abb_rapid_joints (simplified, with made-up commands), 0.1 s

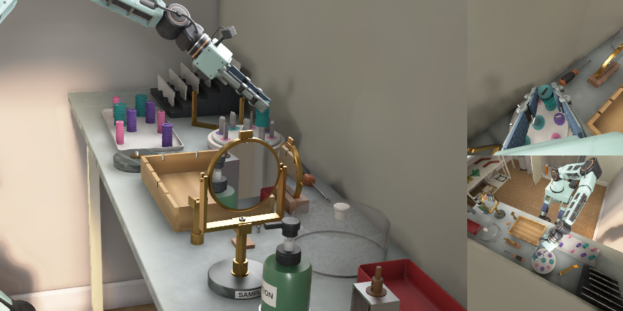R joints -58 56 -53 83 3 22 -125, 744 162 153, 71 -31 -63, -40 -92 1, 33. Torso joints 301. Base. Camera 190 -1550 678, 26 90 -35, 96 -26 3
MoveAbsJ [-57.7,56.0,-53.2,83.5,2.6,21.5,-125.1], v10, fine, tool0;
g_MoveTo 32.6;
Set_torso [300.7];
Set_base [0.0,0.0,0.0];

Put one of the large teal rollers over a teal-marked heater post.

MoveAbsJ [-57.6,56.4,-53.1,83.6,2.6,21.1,-124.8], v40, fine, tool0;
g_MoveTo 26.9;
